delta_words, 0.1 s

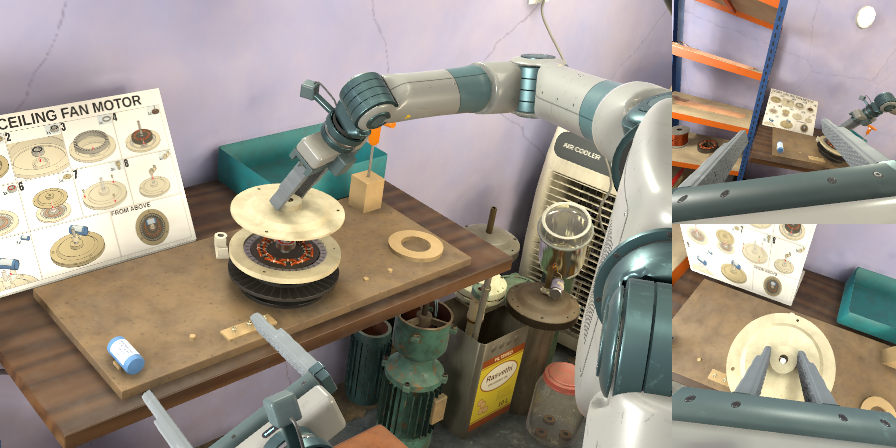R -10 723 1391, -42 85 33, 61 0 79, 45. L -74 613 774, -54 8 84, 74 -43 51, 128. Base. Camera 920, 5 48 87, 100 -10 0

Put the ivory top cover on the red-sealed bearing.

R right 1 down 12 near 1 tipaway 0 close 12 L right 0 tipaway 0
